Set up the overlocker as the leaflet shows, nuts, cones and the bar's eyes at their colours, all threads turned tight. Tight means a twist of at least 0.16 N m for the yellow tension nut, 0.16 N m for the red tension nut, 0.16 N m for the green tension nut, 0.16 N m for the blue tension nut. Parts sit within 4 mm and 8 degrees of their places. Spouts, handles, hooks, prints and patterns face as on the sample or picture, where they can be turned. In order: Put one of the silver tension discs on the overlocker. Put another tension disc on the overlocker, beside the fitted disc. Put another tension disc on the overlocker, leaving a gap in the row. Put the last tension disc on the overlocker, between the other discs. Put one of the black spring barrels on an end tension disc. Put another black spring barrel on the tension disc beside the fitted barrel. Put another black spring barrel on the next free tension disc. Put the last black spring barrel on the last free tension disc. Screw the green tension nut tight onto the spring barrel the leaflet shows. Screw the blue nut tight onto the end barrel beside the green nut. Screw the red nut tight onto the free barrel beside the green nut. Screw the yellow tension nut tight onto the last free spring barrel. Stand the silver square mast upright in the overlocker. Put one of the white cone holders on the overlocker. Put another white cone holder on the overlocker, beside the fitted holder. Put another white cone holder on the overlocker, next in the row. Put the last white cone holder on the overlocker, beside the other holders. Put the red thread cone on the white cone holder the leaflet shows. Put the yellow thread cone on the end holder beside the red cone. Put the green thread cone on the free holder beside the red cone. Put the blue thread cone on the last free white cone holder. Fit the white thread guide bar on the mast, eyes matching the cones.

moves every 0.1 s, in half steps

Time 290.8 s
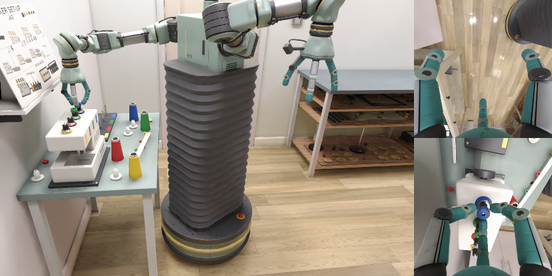C528 R371613534500600500599500487030t500477646i520512646m480511646e379566604 L578567459500600500432500574142t500582647i571459647m429459647e512524465

R502498502500400502500
hold
hold
R501498504500496500500
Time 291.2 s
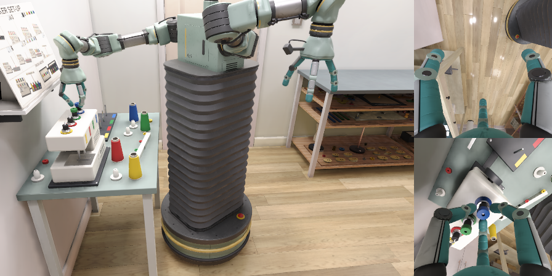C528 R371613534500600500595501530030t500477646i520512646m480511646e379568603 L578567459500600500432500574142t500582647i571459647m429459647e512524465

hold
hold
hold
R501498504500502500500t500504500i497498500m503498500
hold
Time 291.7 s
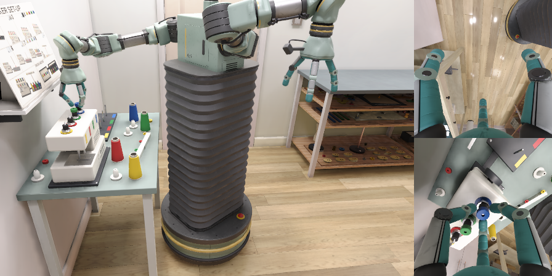C528 R371613534500600500595500530027t500479646i519511646m481511646e379568603 L578567459500600500432500574142t500582647i571459647m429459647e512524465

R500496502500504500500i497498500
R500496502500512500500t500504500i496498500m503498500
R500496502500548500500t500504500m499500500
R501498504500590500500t500504500i501500500
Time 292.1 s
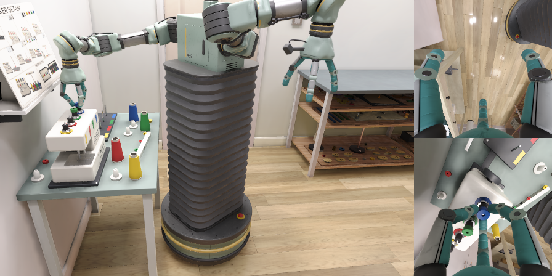C528 R371613534500600500599500517022t500482647i517510647m483510646e379568603 L578567459500600500432500574142t500582647i571459647m429459647e512524465

R501498504498624500500t500505498i493496497m507495497
R502498502498640500500t500515491i479488487m522487487
R502498502498644500500t500524484i467482475m532481476e496472501
R502496502500644500500t500526483i466481473m533481474
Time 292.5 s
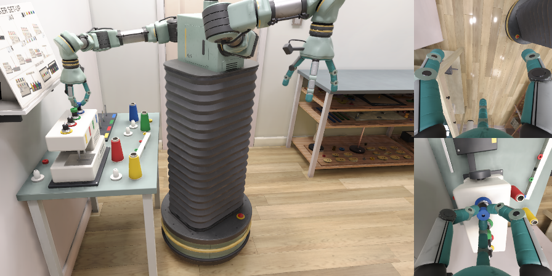C528 R371614534500600500582500443017t500485645i515507645m485509645e378562604 L578567459500600500432500574142t500582647i571459647m429459647e512524465

R500496502500644498500i467483474m532481475
R500494502500644500500
R500494502498646500500i467485474
R500494502498646500500i466485474
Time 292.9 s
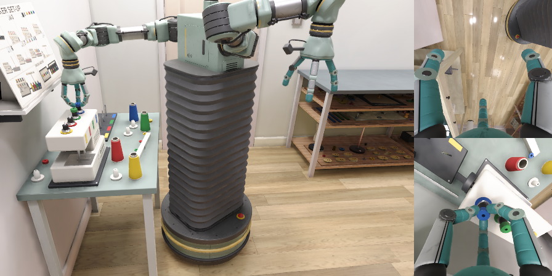C528 R371614534500600500515500401017t500485645i515506645m485510645e377557605 L579567459500600500432500574142t500582647i571459647m429459647e512524465

R500496502498646500500
R498494502500644500500
R498494502500644500500
R498494502500644500500e503470490
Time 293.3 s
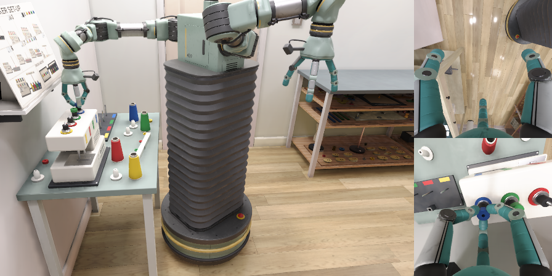C528 R371614534500600500438500421017t500485645i515507645m485509645e377551605 L579567459500600500432500574142t500582647i571459647m429459647e512524465

R498496502500644500500
R496496503500644500500
R496494503500644500500
R497496504500646502500i466486474m531480475
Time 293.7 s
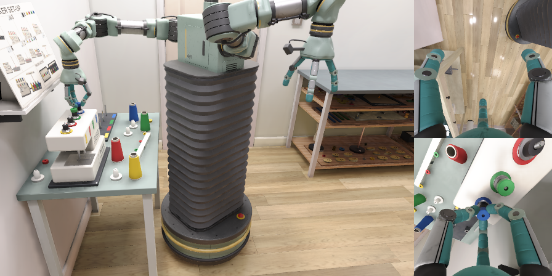C528 R371614534501600500400501491017t500485645i515507645m485509645e378545604 L579567459500600500432500574142t500582647i571459647m429459647e512524465

R499496504500646502500
R499496504500638502500
R499496506498600500500
hold
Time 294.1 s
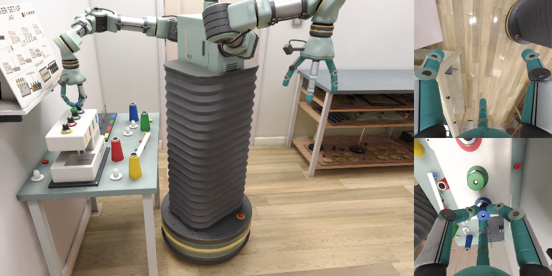C528 R371614534500600500418500557017t500485645i515507645m485509645e378540603 L579567459500600500432500574142t500582647i571459647m429459647e512524465

R499494506
hold
hold
R501498504500500500500
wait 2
Ri466487475
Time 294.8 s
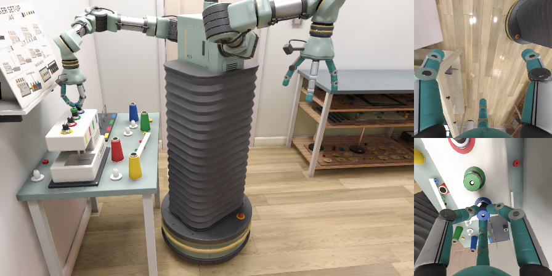C528 R371614534500600499421501562017t500485645i515507645m485509645e379539603 L579567459500600500432500574142t500582647i571459647m429459647e512524465

Rt500521487i470488479m527482480
R501496506500498500500t500509495i486495493m513492493
R499496506500496500500t500499500i501500500m500500501
Rt500498500i501501500m499501500
R499496506500492500500t500498500i502502500m498502500
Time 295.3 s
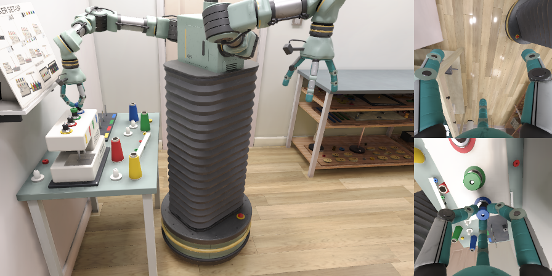C528 R371614534500600500420501560021t500482646i517507646m483509646e378539603 L578567459500600500432500574142t500582647i571459647m429459647e512524465

R501496504500460502500
R501496504500418502500
R501498504500380500500
R501498504500362500500t500501499
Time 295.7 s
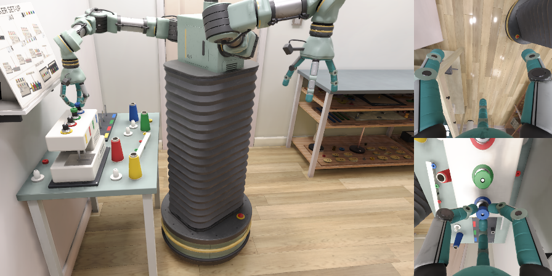C528 R371613534500600500404500529024t500480646i518509646m482511646e378541604 L578567459500600500432500574142t500582647i571459647m429459647e512524465

R501498504500356500500
R501498504500356500500
R501498504500356500500t500501499
R501498504500356500500
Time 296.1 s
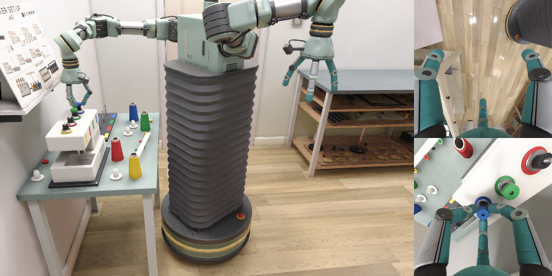C528 R371613534500600500413500451024t500480645i518509646m482511646e377547605 L579567459500600500432500574142t500582647i571459647m429459647e512524465

R500498502500356500500
R500498502500356500500
R501498504500356500500i500499500
R501498504500356500500
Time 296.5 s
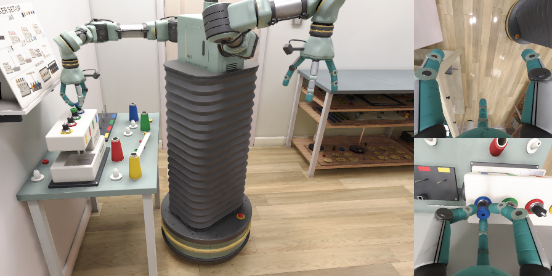C528 R371614534500600500476500403024t500481645i518510646m482511646e377553605 L579567459500600500432500574142t500582647i571459647m429459647e512524465

R500498502500356500500
R500498502500354500500t500500501
R500498502500354502500
R500496502498354500500
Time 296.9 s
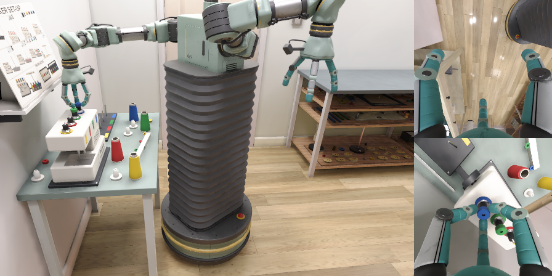C528 R371613534500600500555500416024t500481645i518509646m482511646e377558605 L578567459500600500432500574142t500582647i571459647m429459647e512524465

R503498504500356500500e507540491
R501498504500356500500
R501498504500356500500
R500498502500358500500
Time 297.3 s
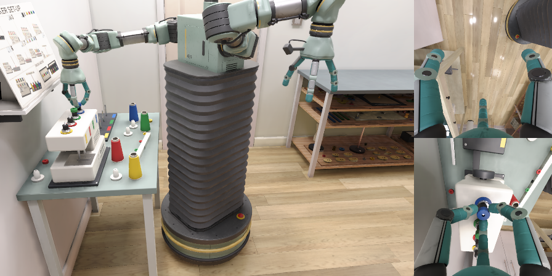C528 R371614534500600500598500482024t500481646i518509646m482511646e378564604 L578567459500600500432500574142t500582647i571459647m429459647e512524465

R502498502500392500500
Rm501500500
R503498504500476500500t500499500i501501500m499500500
Rt500498500
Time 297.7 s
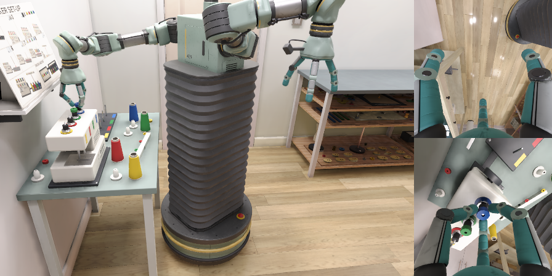C528 R371614534500600500596500529024t500481646i518509646m482511646e379567603 L578567459500600500432500574142t500582647i571459647m429459647e512524465

hold
hold
R500496502t500503501i497499501m503498501
R500496502498502500500t500503501
Rt500503501i496499501
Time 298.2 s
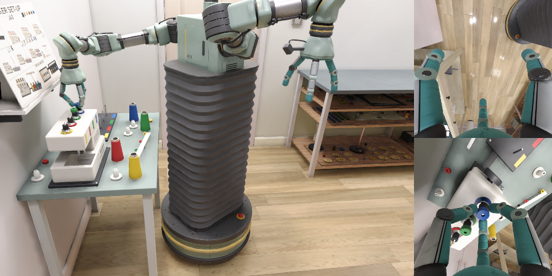C528 R371614534500600500596500530024t500481646i518510647m482510647e379567603 L578567459500600500432500574142t500582647i571459647m429459647e512524465

R501496504498512500500t500499500i495498500m505497500
R501498504500548500500t500501500i498499500m501499500
R500498502500592500500t500512495i486492492m514492492e498482498
R500498502500624500500t500522488i473485481m527484481
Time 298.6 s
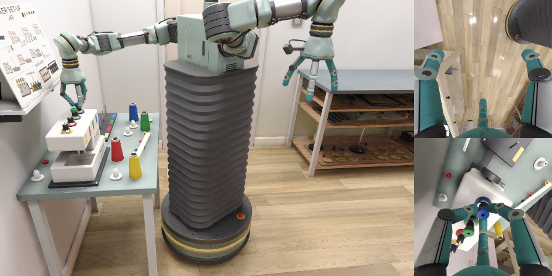C528 R371613534500600500600500509020t500482646i516507647m484510647e379566604 L579567459500600500432500574142t500582647i571459647m429459647e512524465

R500498502500640500500t500528482i464482470m534479470
R500496502500644500500t500527483i464484472m532478472
R501494504500646500500i464487473m530476473
R503494504500646500500t500525484i462490473m527474474e498470500
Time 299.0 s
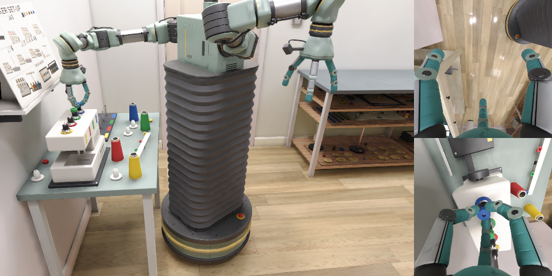C528 R370614534500600500576500435017t500485645i518501645m490514645e378560604 L578567459500600500432500574142t500582647i571459647m429459647e512524465

R503494504498644500500m525472475
R504494503498644500500i460493473
R502494502498640500500m524470475
R503496504500496500500
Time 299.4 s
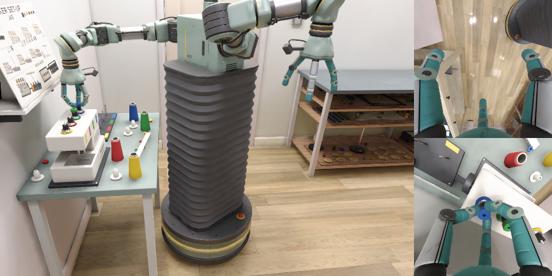C528 R371614535500600500506500400018t500485645i518501645m491515645e377555605 L578567459500600500432500574142t500582647i571459647m429459647e512524465

Rt501525485i459496473m522468475
R502496502t501525485i458497473m521466475
hold
hold
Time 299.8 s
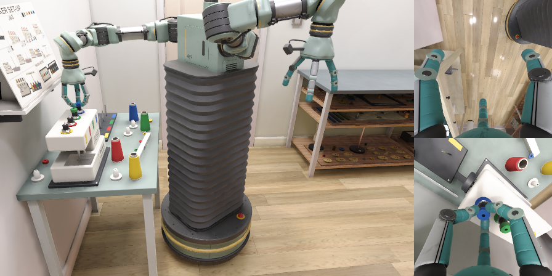C528 R371614534500600500528500404017t500485645i516504646m487512646e377557605 L579567459500600500432500574142t500582647i571459647m429459647e512524465

Rt501523486i462491474m527473475
Rt500511495i483494492m513488492
Rt500499500i501500500m501500500
Rt500498500i501501500m499501500
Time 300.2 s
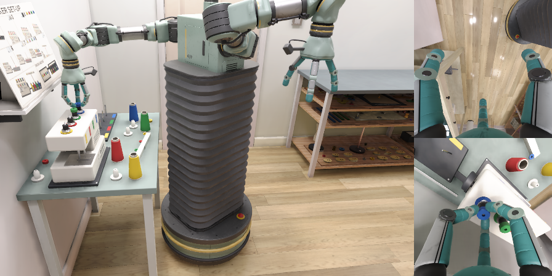C528 R371614534500600500528500404020t500483646i519504646m487513646e377557605 L579567459500600500432500574142t500582647i571459647m429459647e512524465

Rt500497500i502502500m497501500
Rt500497499i502502499m496501499
Rt500494500i503505500m493501500
Rt500495501i503507500m493500500
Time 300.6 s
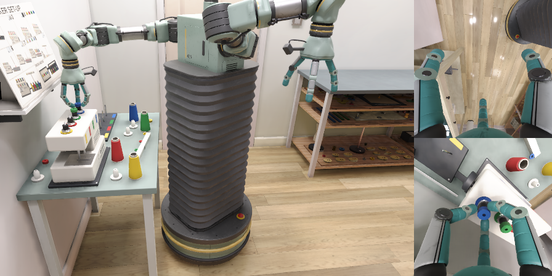C528 R371614534500600500528500404028t500478645i521507646m482514646e377557605 L578567459500600500432500574142t500582647i571459647m429459647e512524465

Rt500496501i502507500m495499500
Rt500498501i500504501m497499501
hold
hold
Rm500499500
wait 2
